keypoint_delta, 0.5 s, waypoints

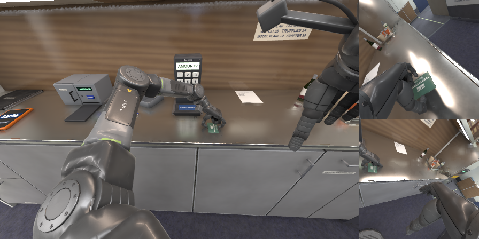R 227 166 191, 0 100 0, 74 0 67, 96, tips 15 -12 123, 21 106 124, 4 106 125, -13 107 122, -28 104 102. L 166 469 558, 0 100 0, -99 0 10, 37, tips 15 -11 113, 15 -82 114, 6 -44 75, -10 -40 66, -21 -39 60. Camera 473, -2 59 80, 100 3 0

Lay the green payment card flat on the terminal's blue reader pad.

R500500501 L499506500522500498478500502t501493494i500506494m500500499r499500500l500500499
